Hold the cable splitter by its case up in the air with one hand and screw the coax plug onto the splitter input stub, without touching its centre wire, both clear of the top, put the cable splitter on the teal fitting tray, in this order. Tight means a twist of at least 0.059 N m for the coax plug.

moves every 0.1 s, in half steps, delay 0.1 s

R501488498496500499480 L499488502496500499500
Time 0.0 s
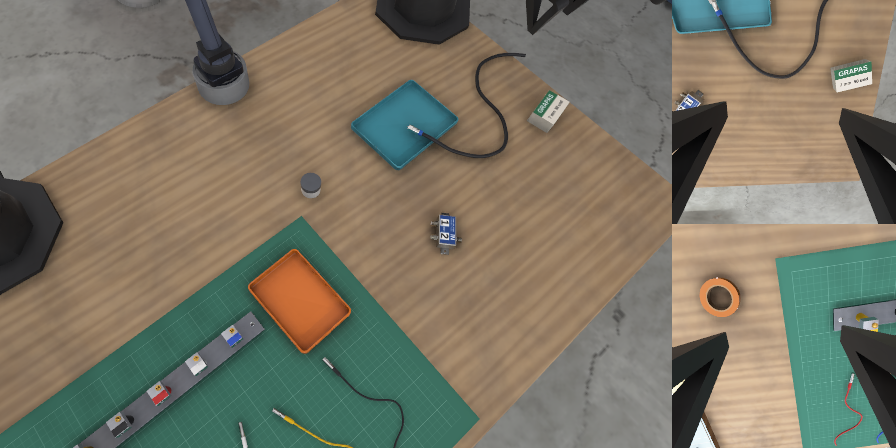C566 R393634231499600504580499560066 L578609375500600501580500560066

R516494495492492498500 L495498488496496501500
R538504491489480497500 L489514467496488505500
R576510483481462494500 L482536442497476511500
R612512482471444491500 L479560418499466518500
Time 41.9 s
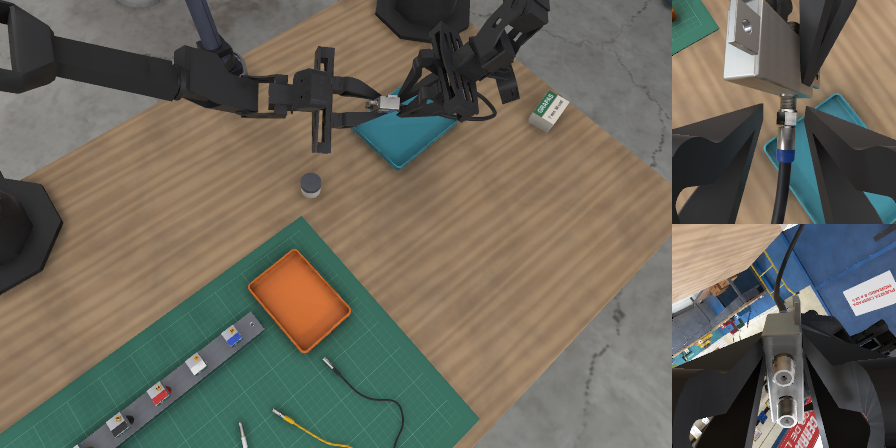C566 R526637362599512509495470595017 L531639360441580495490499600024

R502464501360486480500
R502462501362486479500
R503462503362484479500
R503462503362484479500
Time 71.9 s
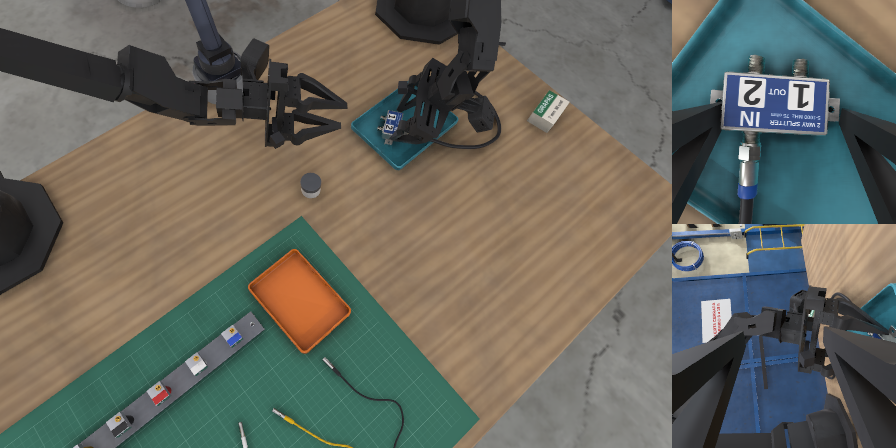C566 R509635357599513509487599497046 L537672378460591514520494598066

L533330474484498499500
R499448496 L533344481486498498500
L529374486
L524402491
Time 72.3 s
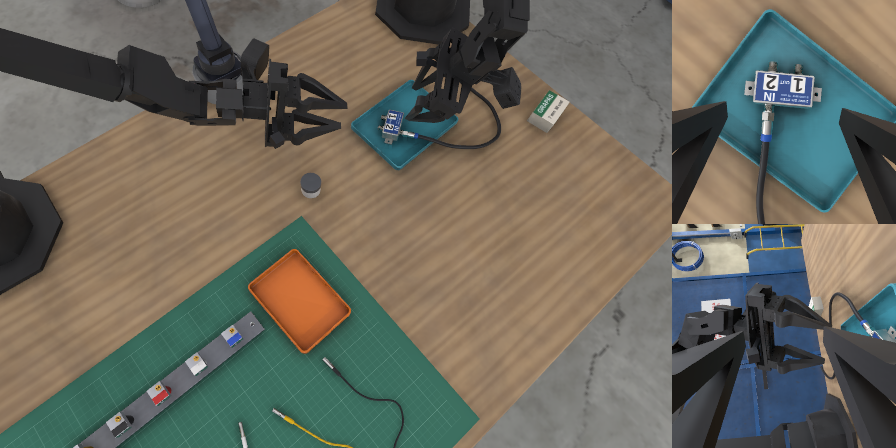C566 R509635357599513509487599497046 L542651375460591511519496598066

L517430493
hold
hold
hold
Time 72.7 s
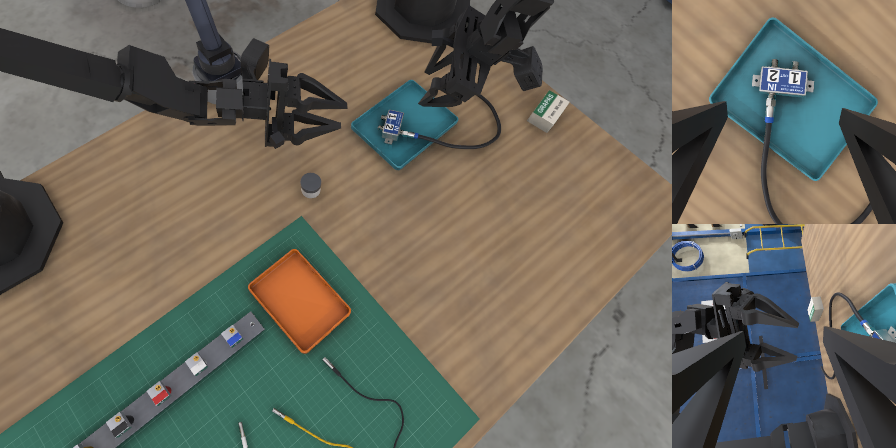C566 R509635357599513509487599497046 L544644375460591511519496598066

hold
hold
hold
hold
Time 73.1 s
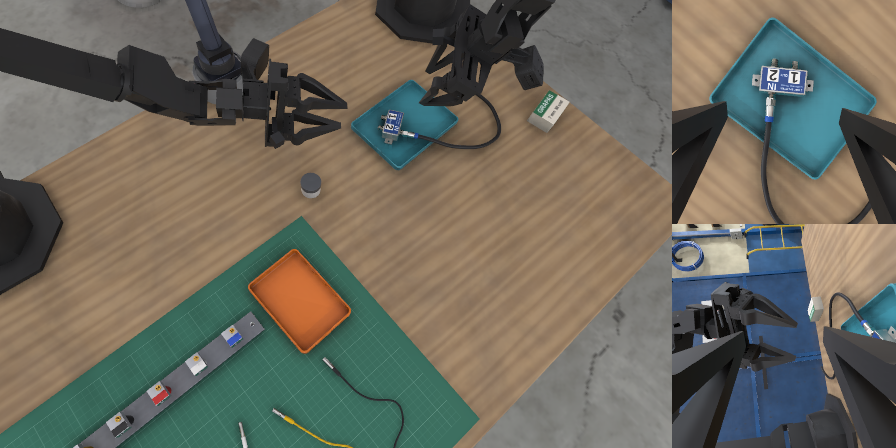C566 R509635357599513509487599497046 L544644375460591511519496598066

hold
hold
hold
hold
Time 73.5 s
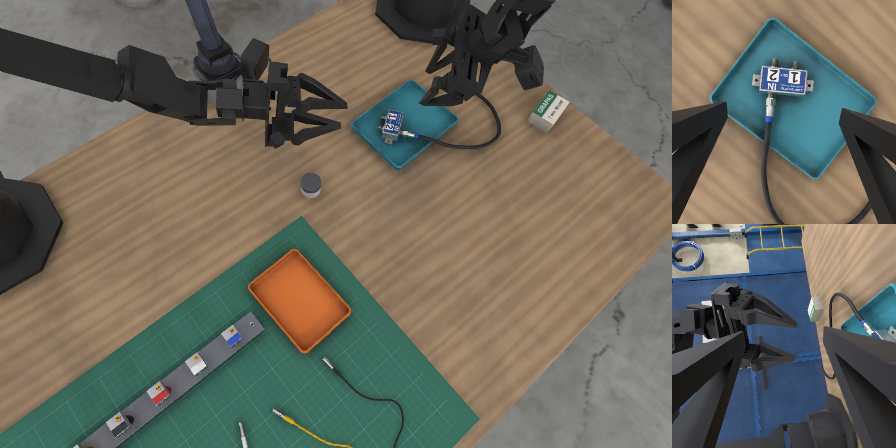C566 R509635357599513509487599497046 L544644375460591511519496598066

done
